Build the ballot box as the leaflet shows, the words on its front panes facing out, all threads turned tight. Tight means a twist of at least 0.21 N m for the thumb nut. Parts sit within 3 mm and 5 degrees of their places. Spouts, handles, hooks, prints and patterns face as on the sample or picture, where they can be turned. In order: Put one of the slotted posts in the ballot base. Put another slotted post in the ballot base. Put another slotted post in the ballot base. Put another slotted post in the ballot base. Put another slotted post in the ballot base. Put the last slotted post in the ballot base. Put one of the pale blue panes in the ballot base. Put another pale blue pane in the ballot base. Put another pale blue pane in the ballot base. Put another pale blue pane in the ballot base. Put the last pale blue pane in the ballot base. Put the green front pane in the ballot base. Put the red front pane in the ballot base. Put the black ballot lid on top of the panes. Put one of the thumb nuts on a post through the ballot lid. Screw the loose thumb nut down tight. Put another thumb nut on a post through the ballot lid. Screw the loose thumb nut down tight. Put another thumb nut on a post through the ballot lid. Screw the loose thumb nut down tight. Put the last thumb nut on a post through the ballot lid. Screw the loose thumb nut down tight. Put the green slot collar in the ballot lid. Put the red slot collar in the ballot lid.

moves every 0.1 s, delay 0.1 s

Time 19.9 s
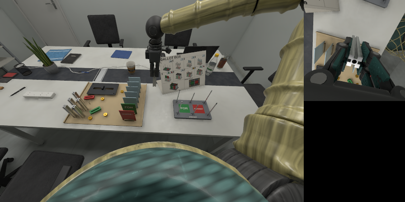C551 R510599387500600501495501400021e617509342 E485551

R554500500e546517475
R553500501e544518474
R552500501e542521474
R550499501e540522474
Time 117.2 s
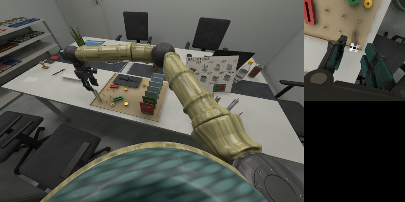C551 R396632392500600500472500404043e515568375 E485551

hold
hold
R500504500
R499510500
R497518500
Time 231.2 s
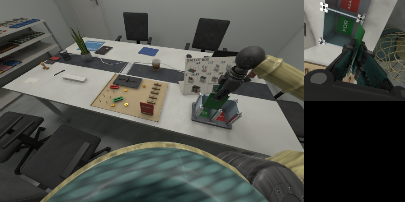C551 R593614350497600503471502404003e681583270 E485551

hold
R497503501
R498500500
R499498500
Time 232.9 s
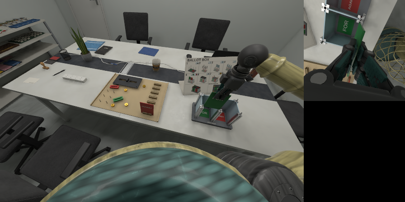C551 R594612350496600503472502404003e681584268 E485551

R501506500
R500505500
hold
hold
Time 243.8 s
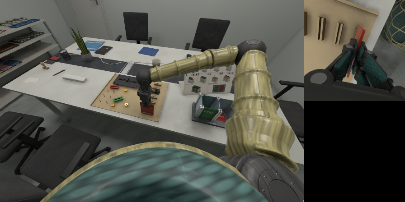C551 R491649363500600500473500404003e607562367 E485551

R500493499
R500491500
R500491500
R499489500e501498499
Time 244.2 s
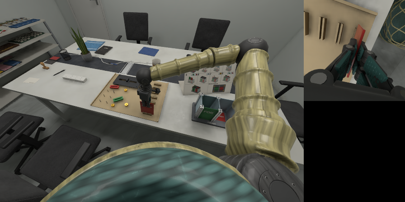C551 R492645363500600500473500404003e608560367 E485551

R499486500
R500476500
R500464500e505482495
R500454500e505479494
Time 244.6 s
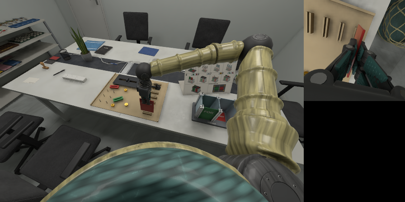C551 R492634363500600500473500404003e609555365 E485551

R500448500e505476493
R505446501e509475490
R511448501e514478487
R522454503e524483482
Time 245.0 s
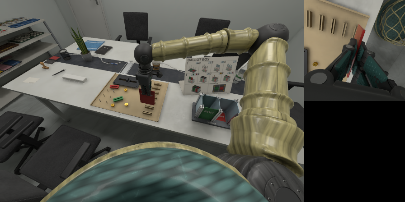C551 R494611363500600500473500404003e614544361 E485551

R534461504e534490477
R544472505e541500473
R550484506e545505469
R553494506500500499500e545511467
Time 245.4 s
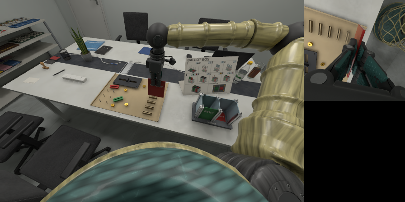C551 R512598365500600500473500404003e631543349 E485551

R554499506e543516466
R555501506e543518463
R554501506e540518462
R554500505501500498500e538519461
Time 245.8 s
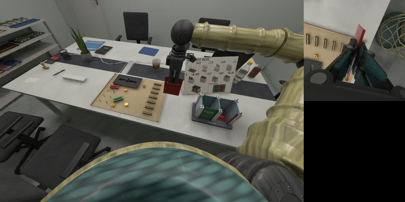C551 R536598368500600500473500404003e650551332 E485551

R553500504e534520461
R554500502
R555501500
R554501495
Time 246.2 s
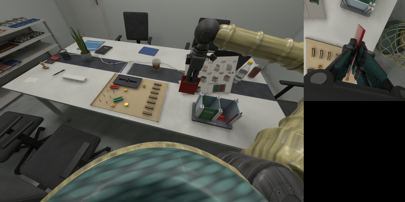C551 R560598368501600501472501404003e665560314 E485551

R553500491
R553500487
R551500483
R550501479
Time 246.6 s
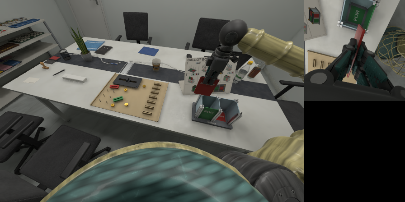C551 R583598363501600501472502404003e675571292 E485551

R549501476
R548500474
R546500472e510526447
R544500472e506524450
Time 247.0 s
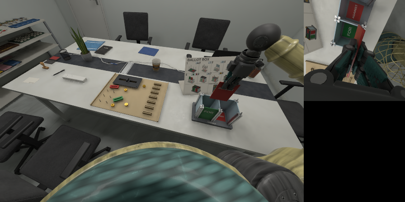C551 R605598351501600502472502404003e681584269 E485551

R541502475e503519454
R532509481e502508458
R522516486e502497462
R511516492e502489472
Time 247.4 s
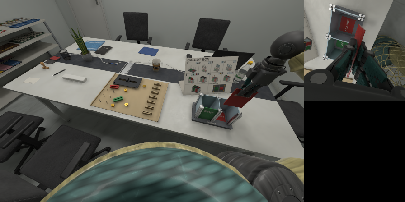C551 R619602343502600501472501404003e682588251 E485551

R504513497e502487481
R500507499e501491491
Re500497498
R500500500
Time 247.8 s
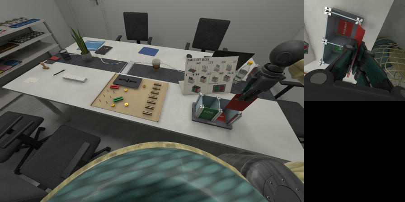C551 R620606342502600501472502404003e682585246 E485551

hold
hold
hold
R499505500
R499511500
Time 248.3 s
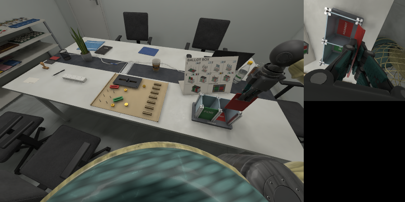C551 R620606342502600501472502404003e682585246 E485551

R499513500
R499513500
R499512500
R500509500
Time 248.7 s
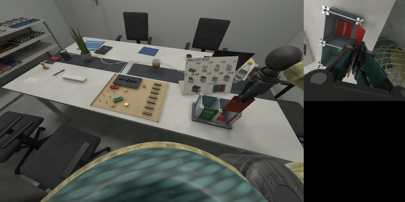C551 R620612342503600501472501404003e682585244 E485551

R500504500
hold
hold
R499505499
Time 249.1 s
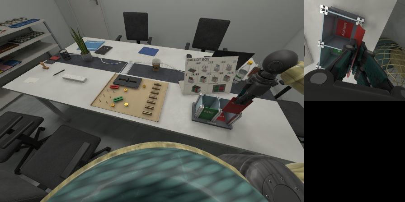C551 R620614342502600501472502404003e682585243 E485551

R499511499
R500518500500500501500
R500524500
R499527500
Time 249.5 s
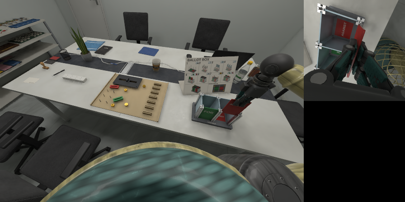C551 R621620342502600501472501404003e682585241 E485551

R499527500
R499528500
R499528500
R499527499
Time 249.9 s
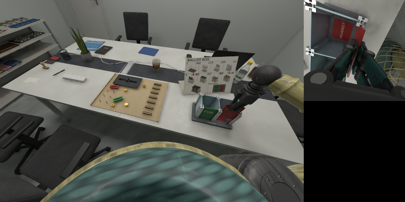C551 R620633342502600500472501404003e682585240 E485551

R500525499
R500519499
R499513500
R499509500
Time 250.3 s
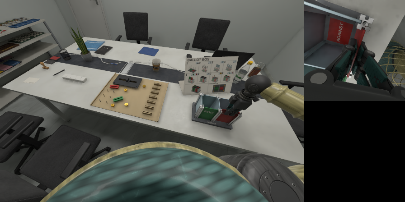C551 R621643342502600501472501404003e682584239 E485551

R500507500
hold
hold
hold
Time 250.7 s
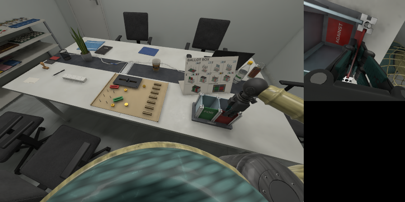C551 R621646342502600501472501404003e682584239 E485551

R499500500500500500522
hold
R499499500
hold
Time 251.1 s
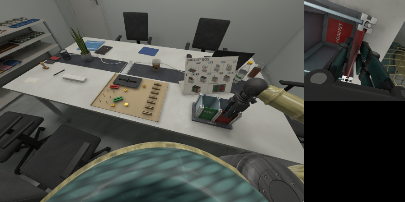C551 R621646342502600501472501404028e682584239 E485551

hold
hold
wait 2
R500494500
R500485500
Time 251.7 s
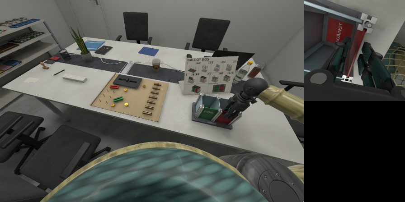C551 R621645342502600501472501404028e682584239 E485551

R499472500
R499462500
R496461502
R491467506500501499508
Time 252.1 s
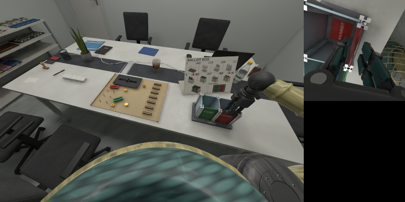C551 R620632342502600501472502404028e682585240 E485551

R481479513500503499500
R470489520499506500500
R461497526499508501500
R456500529500510501500
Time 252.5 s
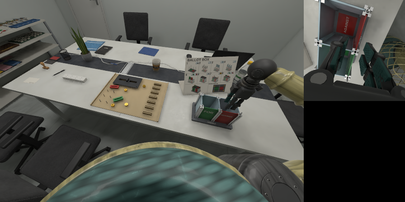C551 R611624349502600501466501406036e682581258 E485551

R454501531500512500500
R455501531500512500500
R454501530500511501500
R454500530500510501500
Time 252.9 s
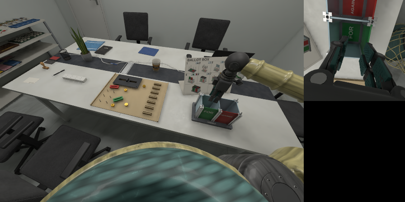C551 R591625363502600500450501413036e677575286 E485551

R454500530501509501500
R453501530501510501500
R453501529500510501500
R453500529501509500500
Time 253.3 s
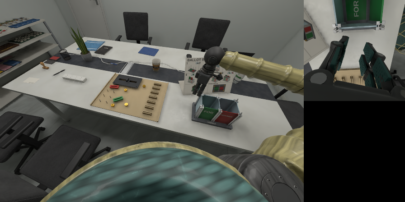C551 R570626376500600500438500422036e667569311 E485551

R453500529501511500500e468492551
R452500529501514501500e468495547
R453501528501513501500e466494544
R453501527500512500500e462493544
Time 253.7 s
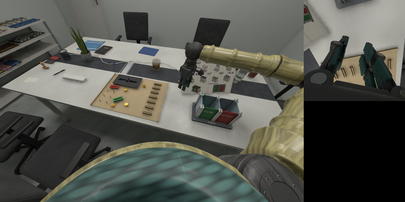C551 R550626389500600500425500434036e652566333 E485551

R452500528500512500500e460493542
R452500529501511500500e459494539
R453501528501511500500e458495536
R453501528501511500500e457498534
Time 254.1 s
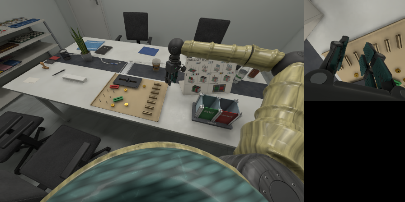C551 R529626402500600499414500448036e634563351 E485551

R452501528501510500500e457497531
R452501528501510500500e455498529
R453500528501511500500e455498526
R453500528501511501500e453497524
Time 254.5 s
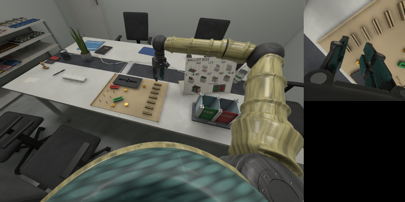C551 R508627414501600499407500463036e613562365 E485551

R453500528501511501500e452499522
R452500528501511500500e451501520
R452500529502511500500e450502518
R452501529502510500500e447500516
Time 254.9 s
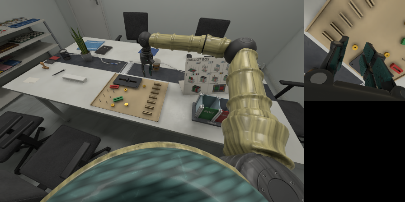C551 R487627426500600499402500479036e590562374 E485551

R453501529501510500500e447501513
R453500529501511500500e445502511
R454500528501511500500e446504508
R454501528502512501500e445505506
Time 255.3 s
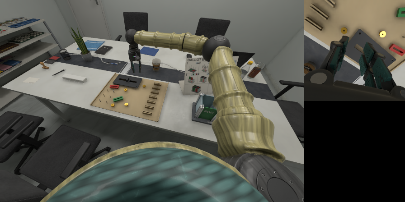C551 R466628439501600499400501495036e566563379 E485551

R461505524502513501500
R468510520501513500500
R473520519501511500500
R475530517502509500500e463518499
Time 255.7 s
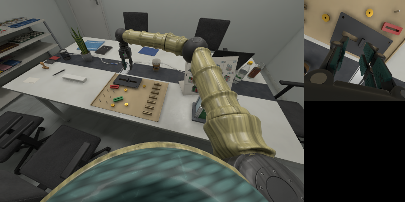C551 R449631449500600499401501514036e544567380 E485551

R483538512502509500500e475524499
R491540507501508500500e485523499
R498530504501505501500e496517499
R502519501
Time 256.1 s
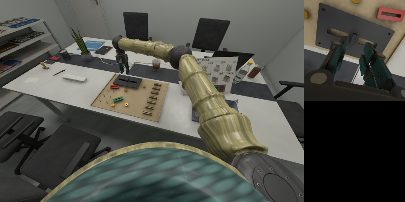C551 R442647453501600499404501526036e536576379 E485551

R502507501
R501502500
hold
hold
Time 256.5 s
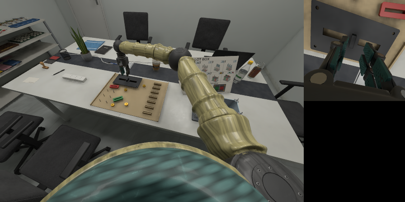C551 R443650453500600500404500527036e536576379 E485551

hold
hold
R500503500
R501509499
R502518499
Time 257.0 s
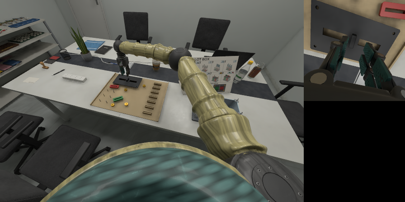C551 R443651453500600500404500527036e536577379 E485551

R503524499500501500500
R502526499
R502525499e500515499
R501519499e500515499
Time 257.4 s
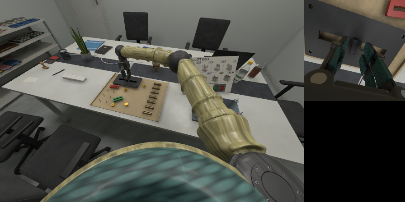C551 R444661453500600500404500528036e536582379 E485551

R501511500e498507500
R500505500e498502500
hold
hold
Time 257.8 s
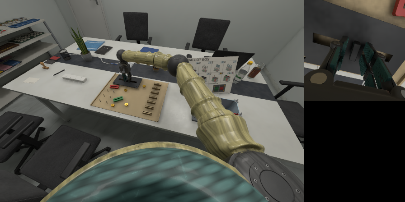C551 R444667453500600500404500528036e536585379 E485551

R500499500500500500464
hold
hold
hold
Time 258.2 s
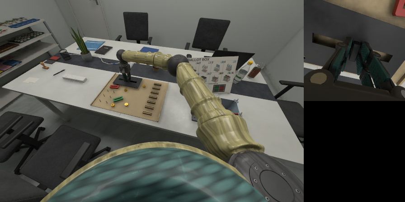C551 R444666453500600500404500528014e536585379 E485551

hold
hold
R500495500
R500488500
R500476500
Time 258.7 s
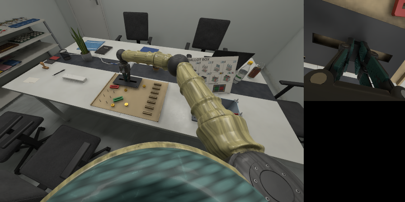C551 R444664453500600500404500528014e536584379 E485551

R501465499e506484502
R501454499e507480502
R502449498e507475502
R506446496e511470502
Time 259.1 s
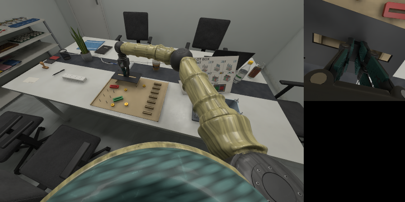C551 R445646452500600500404500528014e539575379 E485551

R512449492e520471501
R522454488e531475501
R530460484e540477500
R538470480e549482498
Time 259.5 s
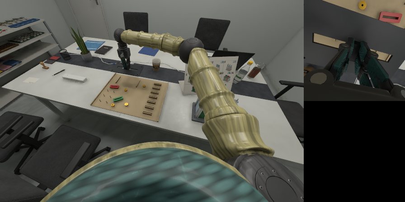C551 R454626447500600501404500528014e553563380 E485551

R543479476e554487496
R546489475499500499500e556492493
R547496474e553496492
R547499474e554498489
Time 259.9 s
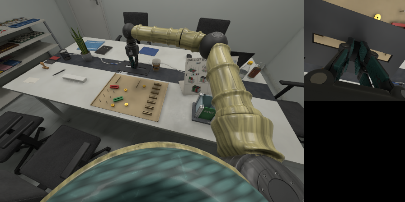C551 R473621437500600501404500528014e577559377 E485551

R547499474e552497487
R548499473e551499485
R547500473e550502483
R547500474
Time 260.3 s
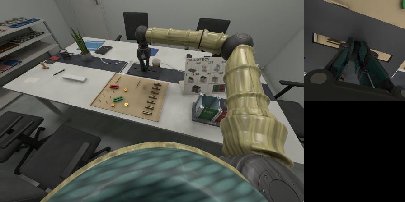C551 R493620425500600501404500528014e600558370 E485551

R547500474
R547499473e548502476
R547499474e546506475
R547501474
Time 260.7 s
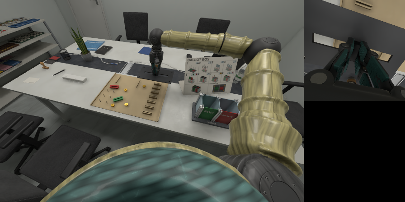C551 R514620414500600501404500528014e621559360 E485551

R547501474
R547500473
R547499473e543507465
R546499474e541511464
